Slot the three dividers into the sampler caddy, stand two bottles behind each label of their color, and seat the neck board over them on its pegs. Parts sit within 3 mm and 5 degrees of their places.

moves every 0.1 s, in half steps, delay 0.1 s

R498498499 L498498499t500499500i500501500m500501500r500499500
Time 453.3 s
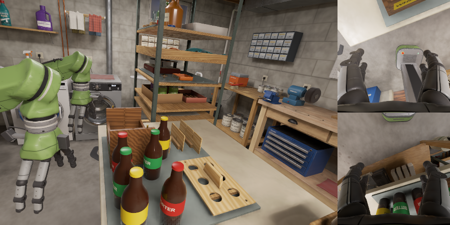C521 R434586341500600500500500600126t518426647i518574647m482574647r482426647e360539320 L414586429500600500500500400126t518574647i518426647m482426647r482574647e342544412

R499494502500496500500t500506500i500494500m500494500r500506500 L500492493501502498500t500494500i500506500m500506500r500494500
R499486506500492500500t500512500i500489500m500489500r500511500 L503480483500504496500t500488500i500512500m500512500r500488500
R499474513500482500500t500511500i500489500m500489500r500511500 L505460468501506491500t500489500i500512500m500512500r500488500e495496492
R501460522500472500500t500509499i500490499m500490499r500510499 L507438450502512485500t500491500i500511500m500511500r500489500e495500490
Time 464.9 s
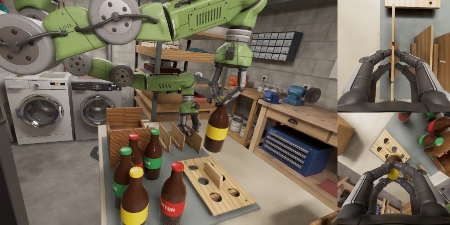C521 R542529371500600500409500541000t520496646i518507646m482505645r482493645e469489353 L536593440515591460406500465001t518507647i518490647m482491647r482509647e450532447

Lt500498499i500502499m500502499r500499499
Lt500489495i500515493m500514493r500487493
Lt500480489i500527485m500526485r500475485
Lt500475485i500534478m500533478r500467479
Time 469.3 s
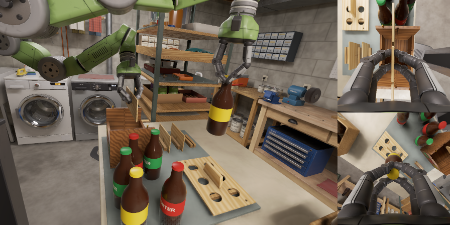C521 R541514371500600500409500541000t520496646i518507646m482505645r482493645e469474352 L467551414518590461407503464000t518505646i518492646m482493646r482506645e389531431

L490514497e503514499
Le507510500
hold
hold
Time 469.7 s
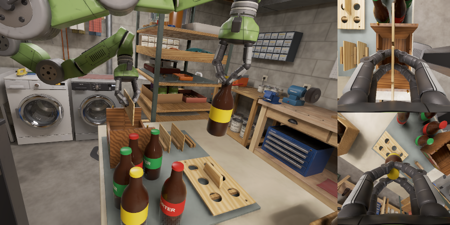C521 R542515371500600500409500541000t520496646i518507646m482505645r482493645e469474353 L466554414517591461407502464000t518505646i518492646m482493646r482506645e387533431

hold
hold
hold
L500500500
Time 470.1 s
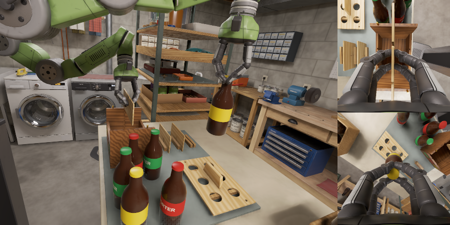C521 R542515371500600500409500541000t520496646i518507646m482505645r482493645e469474353 L465554414517591461407502464000t518505646i518492646m482493646r482506645e387533431

hold
hold
hold
hold
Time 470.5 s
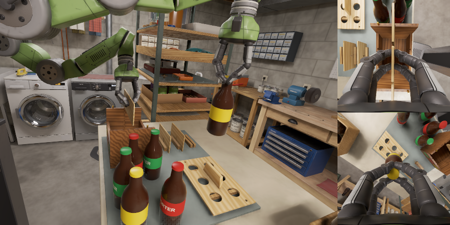C521 R542515371500600500409500541000t520496646i518507646m482505645r482493645e469474353 L466554414517591461407502464000t518505646i518492646m482493646r482506645e387533431

L495502497
L497504493499502497500
L499502495
L499500497
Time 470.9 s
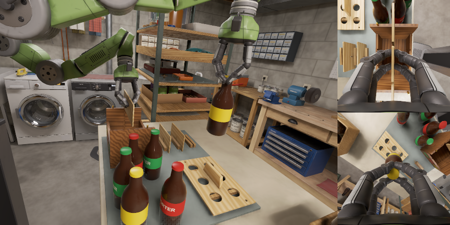C521 R542515371500600500409500541000t520496646i518507646m482505645r482493645e469474353 L466555413517590461406503465000t518505646i518492646m482493646r482506645e387534431

hold
hold
hold
L496500500
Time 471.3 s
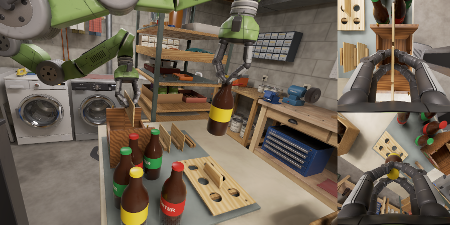C521 R542515371500600500409500541000t520496646i518507646m482505645r482493645e469474353 L466555413517590461406503465000t518505646i518492646m482493646r482506645e387534431

L497502498
L498506499
L498508499
L497508501
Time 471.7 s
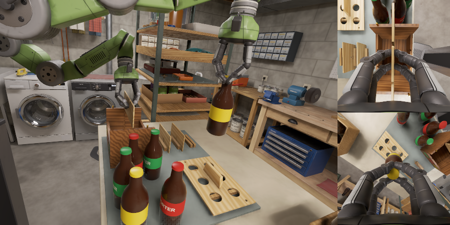C521 R542515371500600500409500541000t520496646i518507646m482505645r482493645e469474353 L466556413517590461406503465000t518505646i518492646m482493646r482506645e387535431

L496508500
L496508500
L496506500
hold
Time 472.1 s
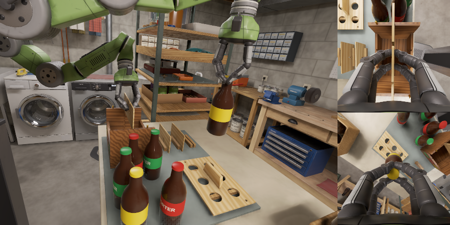C521 R542515371500600500409500541000t520496646i518507646m482505645r482493645e469474353 L466558413517590461406503465000t518505646i518492646m482493646r482506645e386536431

hold
hold
L498512499
L498528499
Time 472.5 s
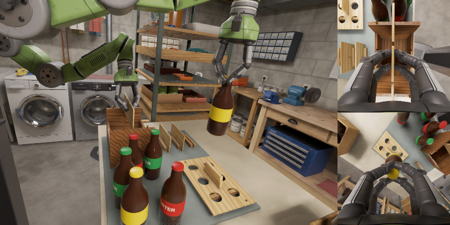C521 R542515371500600500409500541000t520496646i518507646m482505645r482493645e469474353 L466559413518590461406503465000t518505646i518492646m482493646r482506645e386537431

L497546498
L496562500
L497578501502500501500
L497588501
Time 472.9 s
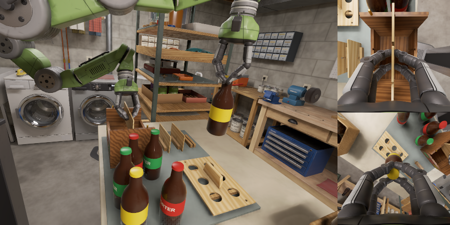C521 R542515371500600500409500541000t520496646i518507646m482505645r482493645e469474353 L466570413517590461406503465000t518505646i518492646m482493646r482506645e384542431

L497582501
L496568500
L496548500r500471482
L497530498
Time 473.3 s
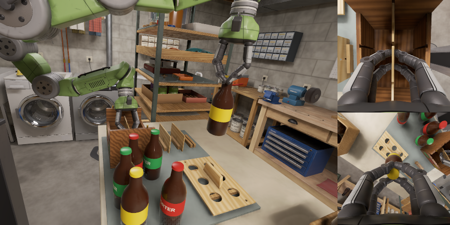C521 R542515371500600500409500541000t520496646i518507646m482505645r482493645e469474353 L466587413516591461406502466000t518505646i518492646m482493646r482506645e381549431

L496520500
L497514501
L497510501
L497506498
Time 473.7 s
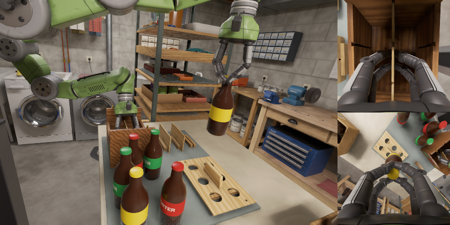C521 R542515371500600500409500541000t520496646i518507646m482505645r482493645e469474353 L466591413517591462406503465000t518505646i518492646m482493646r482506645e380550430

hold
hold
Lt500488494i500518491m500518491r500484492
Lt500499500i500501500m500501500r500499500
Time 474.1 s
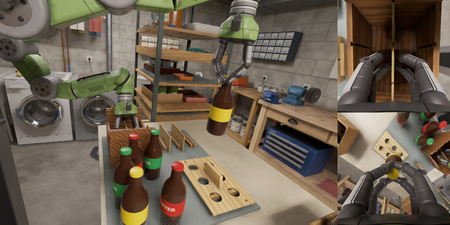C521 R542515371500600500409500541000t520496646i518507646m482505645r482493645e469474353 L466592413517591461406503465000t519505646i518492646m482493646r482506645e380550430

L498500499t500501500i500499500m500499500r500501500
L497498498t500501500i500499500m500499500r500501500
L497486498t500502499i500499499m500499499r500501499
L498468499t500502499i500498499m500498499r500502499
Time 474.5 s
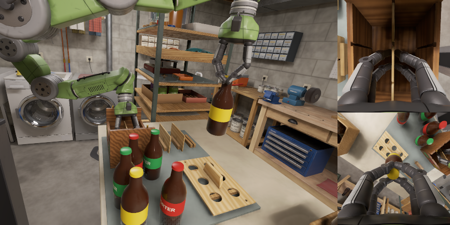C521 R542515371500600500409500541000t520496646i518507646m482505645r482493645e469474353 L466591413517591462406503465002t519508647i518489647m482490646r482509646e380550430

L498440499503500502500t500510500i500491500m500491500r500509500e522490502
L497418498507500504500t500512501i500489501m500488501r500512501e531482503
L498416499513498506500i500492501m500491501r500510501
L503428499516498508500
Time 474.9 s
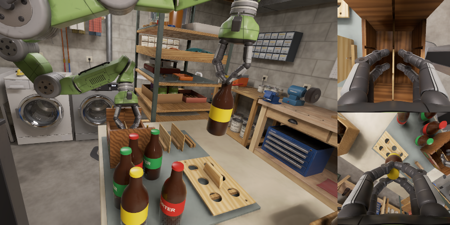C521 R542514371500600500409500541000t520496646i518507646m482505645r482493645e469474353 L466578413516592465406502465021t519518647i518481646m482482646r482518646e383548431

L511452502515500507500
L522472506514500504500
L547492515514500504500
L572502525515500507500
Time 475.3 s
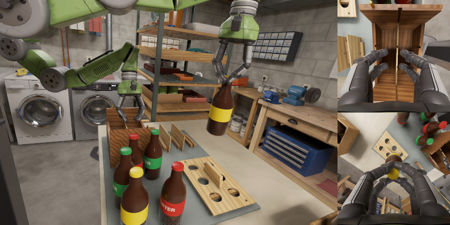C521 R542515371500600500409500541000t520496646i518507646m482505645r482493645e469474353 L470569414512596476407503465025t519521647i518480647m482479647r482521646e390541430

L586508531516500508500
L593512535517498506500
L593518535519498507500
L587522534519498507500
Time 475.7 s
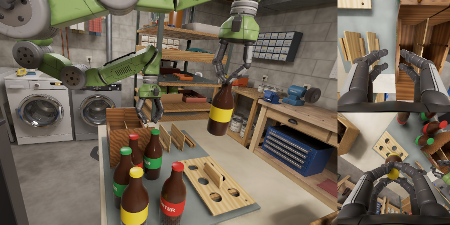C521 R542515371500600500409500541000t520496646i518507646m482505645r482493645e469474353 L489572421505599487407500464025t519521647i518479647m482479647r482521646e410536430

L571524529517500503500
L555522521512500503500
L532520512511500502500
L513516506
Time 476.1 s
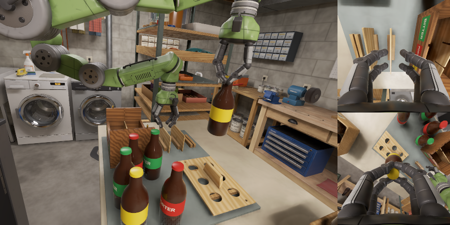C521 R542515371500600500409500541000t520496646i518507646m482505645r482493645e469474353 L504578427499600498407498464025t519521647i518479647m482479647r482521646e427532430

L501510503
hold
hold
hold
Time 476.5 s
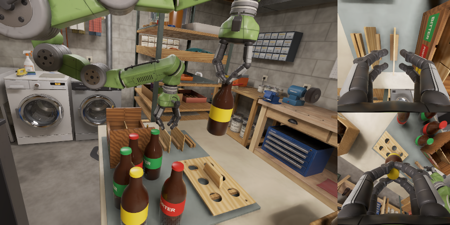C521 R542515371500600500409500541000t520496646i518507646m482505645r482493645e469474352 L505580428500600500407500464025t519521647i518479647m482479647r482521646e429533429

L496510500t500496500i500503500m500503500r500498500
L496520500t500494500i500505500m500505500r500496500
L496530500t500494500i500505500m500505500r500496500
L496532500t500494500i500505500m500505500r500496500
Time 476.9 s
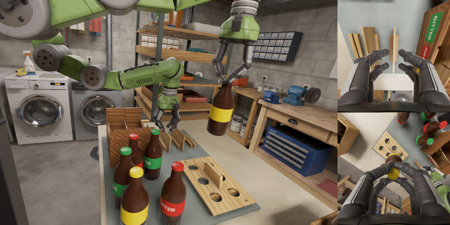C521 R542515371500600500409500541000t520496646i518507646m482505645r482493645e469474352 L505584428500600500407500464016t519515647i518483647m482483647r482518646e429535429

L496532500t500494500i500505500m500505500r500496500
L496526500t500494500i500505500m500505500r500496500
L496516500t500494500i500505500m500505500r500496500
L496508500t500494500i500505500m500506500r500496500
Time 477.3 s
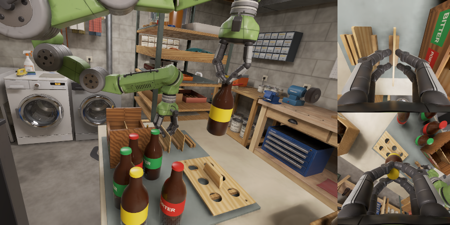C521 R542515371500600500409500541000t520496646i518507646m482505645r482493645e469474352 L505590428500600500407500464005t519509647i518488647m482488647r482514646e428537429

Li500506500m500506500r500496500
Lt500500499i500501499m500501499r500495500
Li500500499m500500499r500495500
Lr500495500
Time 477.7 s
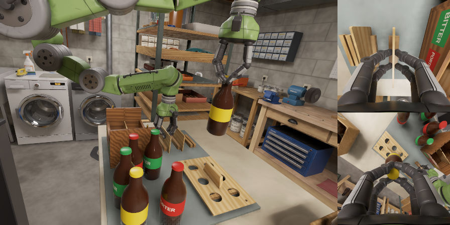C521 R542515371500600500409500541000t520496646i518507646m482505645r482493645e469474352 L505590428500600500407500464002t519508647i518490647m482491647r482510646e428537429

Lr500495500
Lt500490496i500514494m500514494r500489494
L498496499t500482491i500526486m500526486r500477486
L498482499t500476486i500534479m500535478r500468478
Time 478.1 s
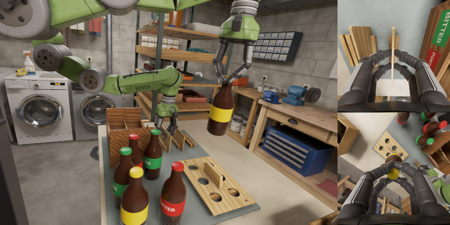C521 R542515371500600500409500541000t520496646i518507646m482505645r482493645e469474352 L505590428500600500407500464000t519506646i518491646m482491646r482506646e428538429

L496462500m500533479r500469479
L494442499500514500500
L492430498502528501500
L490428494500536500500m500532480
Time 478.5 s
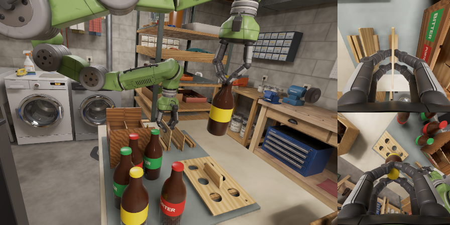C521 R542515371500600500409500541000t520496646i518507646m482505645r482493645e469474352 L505581428500600500404500471000t519505646i518492646m482492646r482506646e428535429

L485432491500538500500
L478440489500538500500
L472450485501540503500
L465458481501540503500
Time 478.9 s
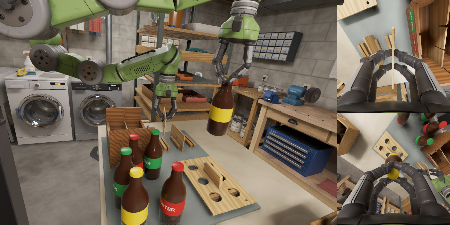C521 R542515371500600500409500541000t520496646i518507646m482505645r482493645e469474352 L502568426501600500400501498000t519505646i518492646m482492646r482506646e427529429

L461464479500540500500
L461472476500540500500
L459478475499540502500
L456484476499540502500
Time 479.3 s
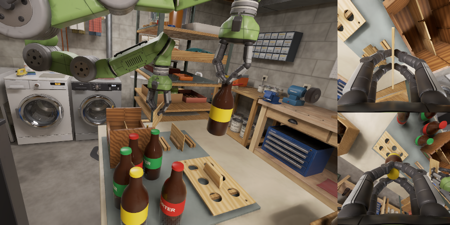C521 R542515371500600500409500541000t520496646i518507646m482505645r482493645e469474352 L494561421502600500404501528000t519505646i518492646m482492646r482506646e422526427

L455490473499540502500
L455496473501540503500
L454500475502540501500
L453504474500540500500
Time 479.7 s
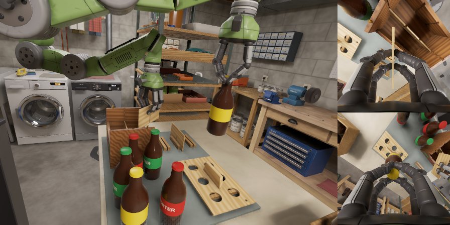C521 R542515371500600500409500541000t520496646i518507646m482505645r482493645e469474352 L485559416501600500416501554000t519505646i518492646m482492646r482506646e414525426

L454506472500538500500
L454508475499538502500
L454508475499540502500
L458510477500538500500
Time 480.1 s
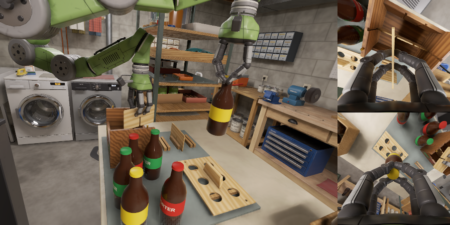C521 R542515371500600500409500541000t520496646i518507646m482505645r482493645e469474353 L476561410501600500436501576000t519505646i518492646m482492646r482506646e406527425

L461512479500538500500t500477486r500470481
L472514485501534503500e484504500
L482516491501528503500e493504500
L490514497499518502500
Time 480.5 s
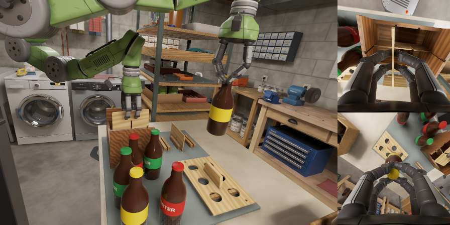C521 R542514371500600500409500541000t520496646i518507646m482505645r482493645e469474352 L470564406501600500458501591000t519505646i518492646m482492646r482506646e399529425

L496512500499510502500
hold
hold
hold
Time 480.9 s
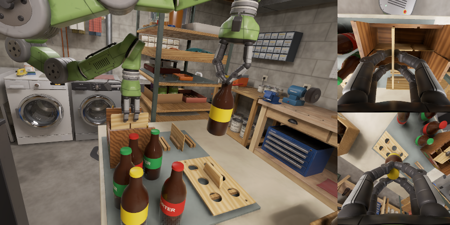C521 R542515371500600500409500541000t520496646i518507646m482505645r482493645e469474352 L469566406500600499464501593000t519505646i518492646m482492646r482506646e399531425

L494502499
L494504499498502499500
L495504497
L497502498
